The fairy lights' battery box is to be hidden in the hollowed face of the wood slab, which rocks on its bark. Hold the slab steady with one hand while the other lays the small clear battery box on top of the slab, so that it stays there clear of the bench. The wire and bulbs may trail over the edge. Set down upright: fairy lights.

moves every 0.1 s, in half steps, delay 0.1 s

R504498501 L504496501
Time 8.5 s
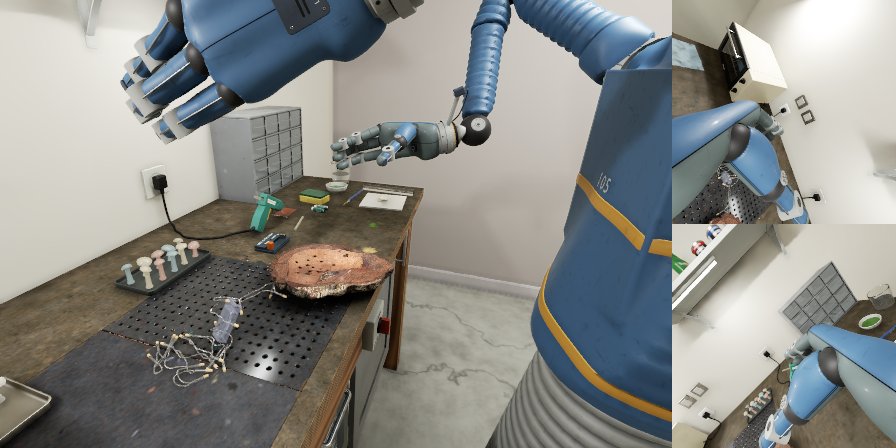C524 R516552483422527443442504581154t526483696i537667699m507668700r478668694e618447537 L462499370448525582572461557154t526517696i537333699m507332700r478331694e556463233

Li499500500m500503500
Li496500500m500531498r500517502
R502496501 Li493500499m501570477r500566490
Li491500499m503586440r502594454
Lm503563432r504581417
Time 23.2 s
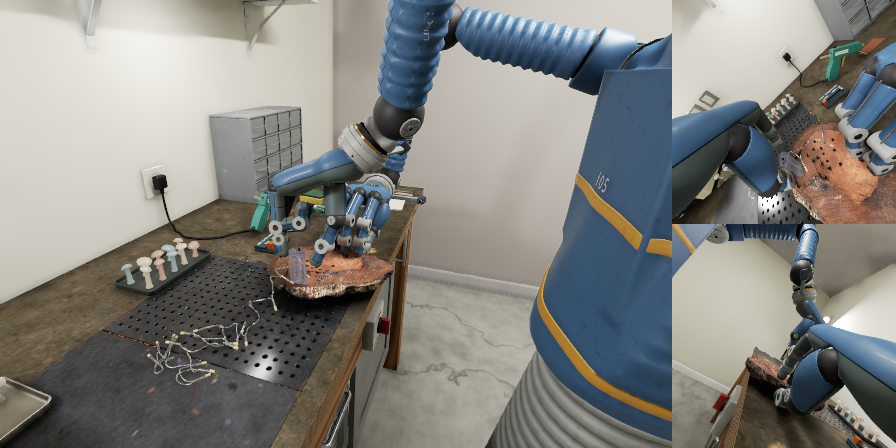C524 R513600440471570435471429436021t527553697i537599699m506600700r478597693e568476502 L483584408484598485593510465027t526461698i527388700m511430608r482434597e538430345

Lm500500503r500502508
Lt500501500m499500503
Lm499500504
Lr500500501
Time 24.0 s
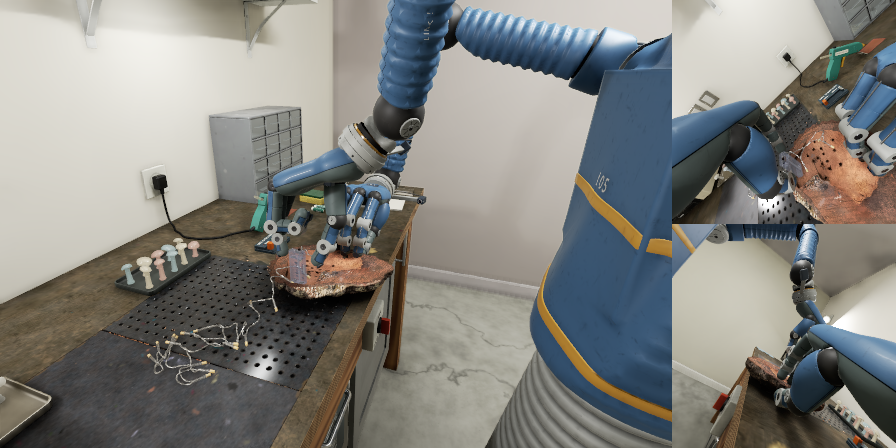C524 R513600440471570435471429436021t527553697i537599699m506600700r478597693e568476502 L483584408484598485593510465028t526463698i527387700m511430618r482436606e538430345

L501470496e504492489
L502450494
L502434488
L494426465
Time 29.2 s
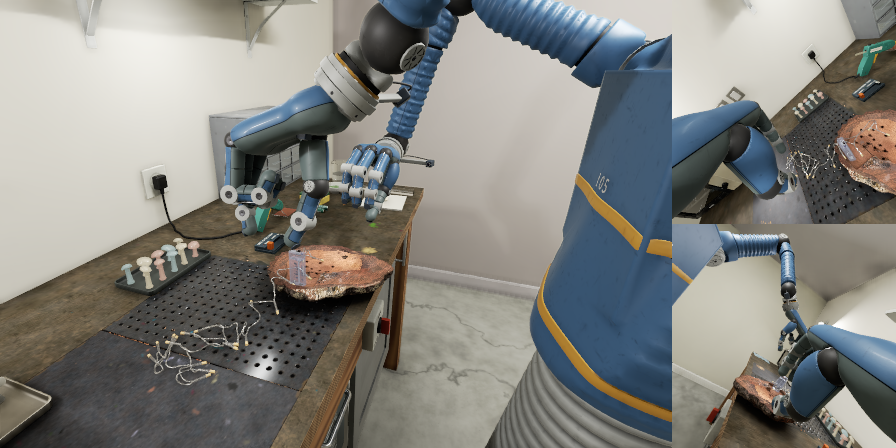C524 R520578456471571436471429435046t526539698i537611699m507611699r478611693e579456507 L475559379484598485593510465028t526463698i527387700m511431619r482436606e553414312

hold
hold
hold
hold
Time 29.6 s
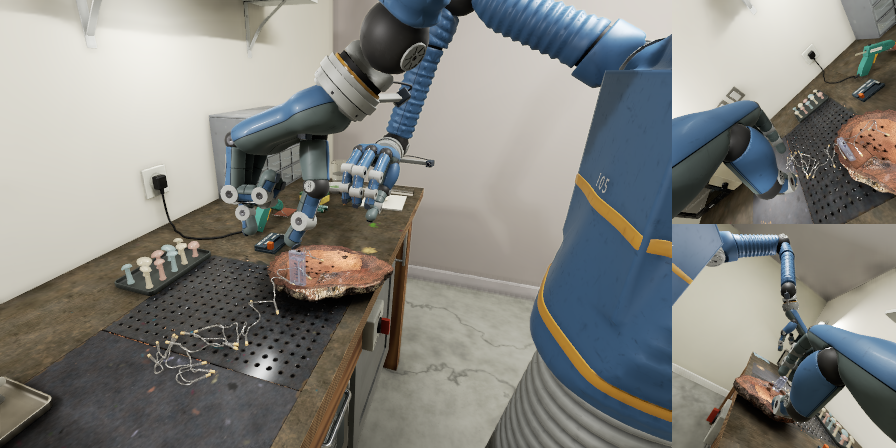C524 R520578456471571436471429435046t526539698i537611699m507611699r478611693e579456507 L475559379484598485593510465028t526463698i527387700m511431619r482436606e553414312

hold
hold
hold
hold
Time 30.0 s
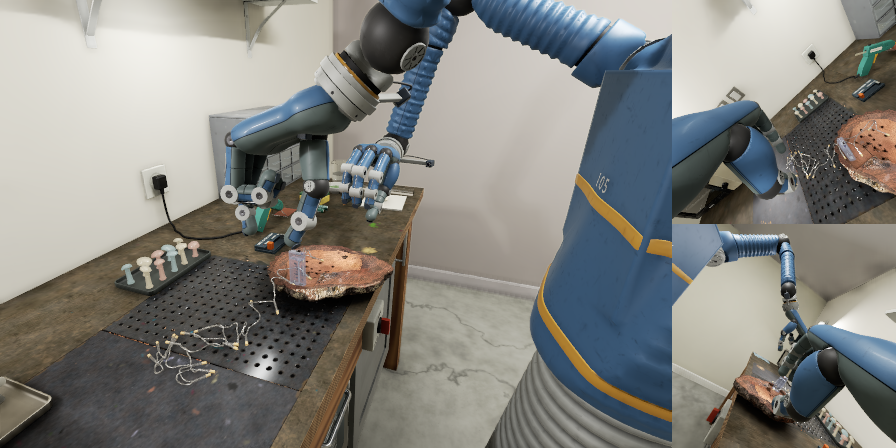C524 R520578456471571436471429435046t526539698i537611699m507611699r478611693e579456507 L475559379484598485593510465028t526463698i527387700m511431619r482436606e553414312

done
